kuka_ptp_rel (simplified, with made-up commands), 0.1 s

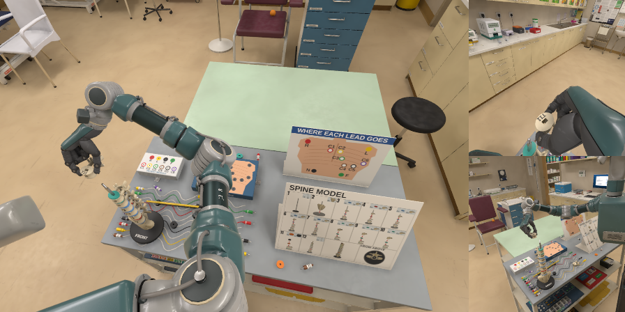R joints 68 16 -52 80 101 -89 -11, 492 92 424, -49 11 -86, 19 98 2, 17, tips 15 24 124, 14 69 125, 7 45 63, -10 43 56, -22 42 50. Torso joints 874. Base. Camera 21 -208 969, 56 -15 -82, -32 -94 -5

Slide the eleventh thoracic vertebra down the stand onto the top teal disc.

PTP_REL {A1 -0.60, A2 0.72, A3 0.13, A4 1.21, A5 0.41, A6 -0.50, A7 -0.43}
GRIP(2.2)
